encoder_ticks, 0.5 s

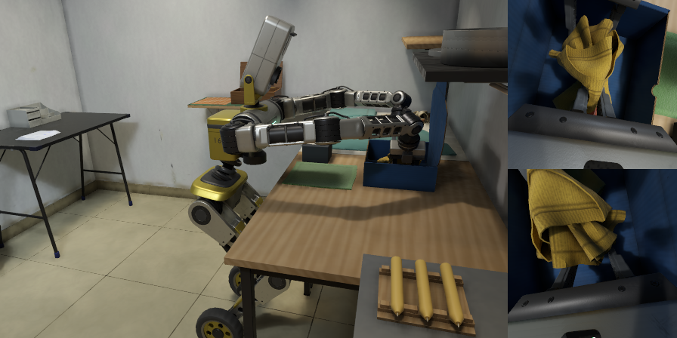R joints 98 1 -104 40 -53 72 -58, 585 43 809, 0 44 -90, 100 3 1, 56. L joints 97 36 -92 67 120 -78 -59, 557 144 840, 0 -51 -86, -100 -2 1, 15. Torso joints 216. Base. Camera 526 -1364 1307, -32 88 -34, 94 33 -4
3161,2060,863,2503,1449,2868,1388,56,3147,2460,1004,2813,3419,1158,1374,15,216,0,0,2048

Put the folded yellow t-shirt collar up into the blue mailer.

3163,2064,863,2511,1448,2867,1392,37,3148,2460,1004,2814,3419,1159,1376,9,216,0,0,2048
